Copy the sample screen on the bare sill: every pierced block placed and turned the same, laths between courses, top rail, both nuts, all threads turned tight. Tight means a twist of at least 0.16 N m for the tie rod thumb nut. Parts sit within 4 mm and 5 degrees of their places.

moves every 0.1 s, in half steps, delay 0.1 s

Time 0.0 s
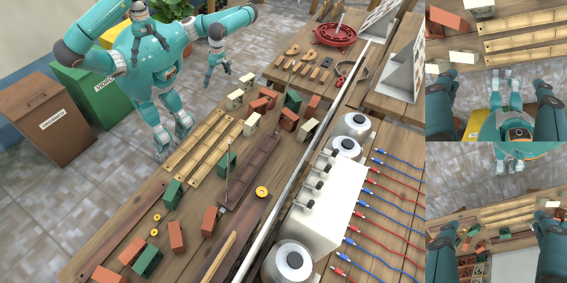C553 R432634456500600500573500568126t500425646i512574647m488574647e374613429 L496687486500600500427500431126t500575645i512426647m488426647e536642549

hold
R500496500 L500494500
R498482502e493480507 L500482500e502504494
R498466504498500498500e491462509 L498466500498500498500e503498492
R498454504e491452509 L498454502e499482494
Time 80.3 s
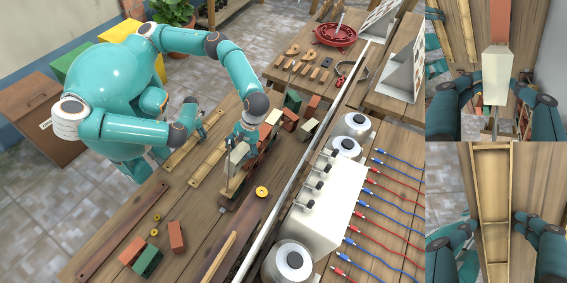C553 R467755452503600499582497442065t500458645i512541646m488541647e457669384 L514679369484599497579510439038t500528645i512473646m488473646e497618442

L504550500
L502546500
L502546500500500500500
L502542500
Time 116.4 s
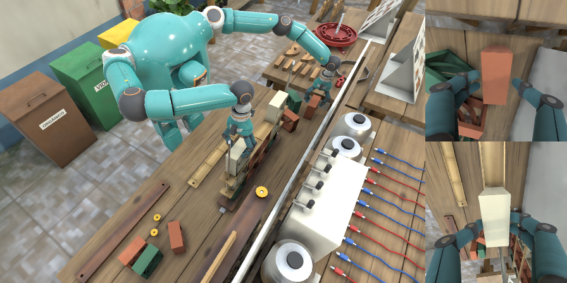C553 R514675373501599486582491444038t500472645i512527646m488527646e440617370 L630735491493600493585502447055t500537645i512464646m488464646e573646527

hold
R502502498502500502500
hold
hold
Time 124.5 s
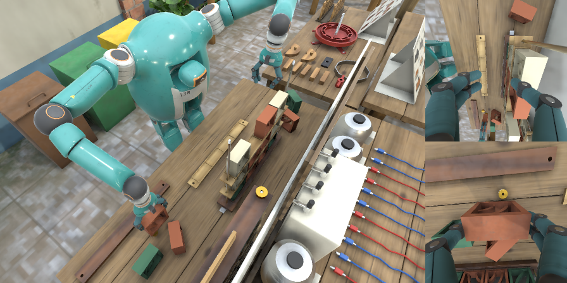C553 R434723331501600500561500580094t500444646i512556647m488556647e380625365 L546664449492599493580502441050t500534645i512467646m488467646e568606526

R581498583502498500500e553498484
R583504581502498500500e566502483
R587510582502496500500e574510484
R591512582e583516489
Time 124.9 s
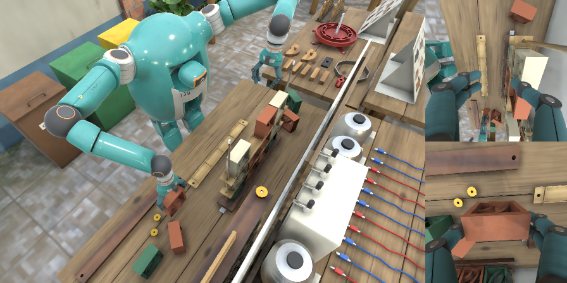C553 R453722352501600500559499581094t500444646i512556647m488556647e390624362 L546664449492599494580503441050t500534645i512467646m488467646e568606526

R591522584e593522492
R591524582500498498500e597526498
R586526579e596528502
R582524575e592528510
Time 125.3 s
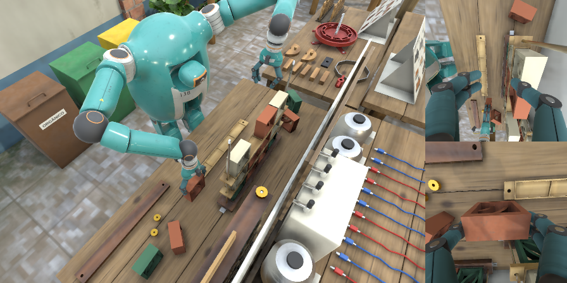C553 R473727370501600501557499582094t500444646i512556647m488556647e410629360 L546664449492599494580503441050t500534645i512467646m488467646e568606526

R569522562500500500500 L500500502
R556516551
R533518533
R517514517
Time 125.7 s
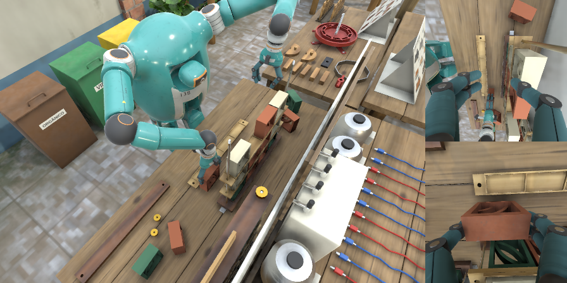C553 R487731382501600501557499582094t500444646i512556647m488556647e427635363 L546664449492599493580502441050t500534645i512467646m488467646e568606526

R506506502
hold
hold
hold
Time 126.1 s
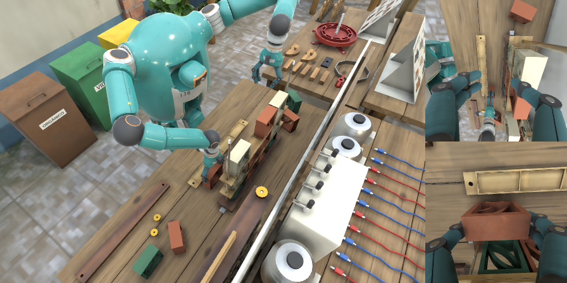C553 R490734386501600501557499582094t500444646i512556647m488556647e430637364 L546664449492599493580503441050t500534645i512467646m488467646e568606526

R500502502
R500508502500500502500
R500510500
R500508498
R500508500
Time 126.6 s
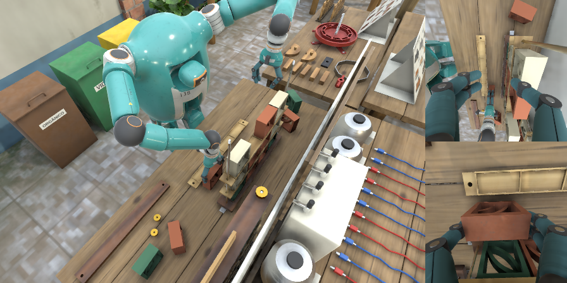C553 R490736386500600501557499582094t500444646i512556647m488556647e431638364 L546664449492599493580503441050t500534645i512467646m488467646e568606526

R500506502
hold
R500498500
R500498500
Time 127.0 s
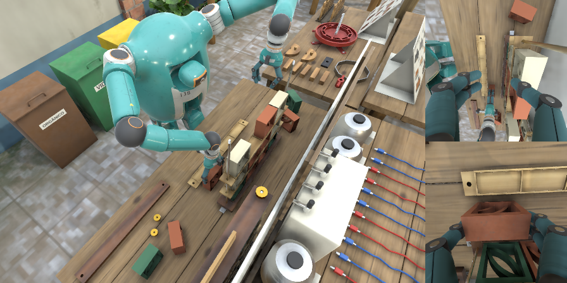C553 R490737386500600501557499582094t500444646i512556647m488556647e431639364 L546664449492599493580503441050t500534645i512467646m488467646e568606526

hold
R500500500t500518500i500485501m500486501 L498502498t500503500i500497500m500497500
Rt500506500i500495500m500495500 L485512491
R500498500t500499500i500501500m500501500 L470524479
R500496500t500498500i500502500m500502500 L449538462e501500446
R500492500t500497500i500503500m500503500 L432550448
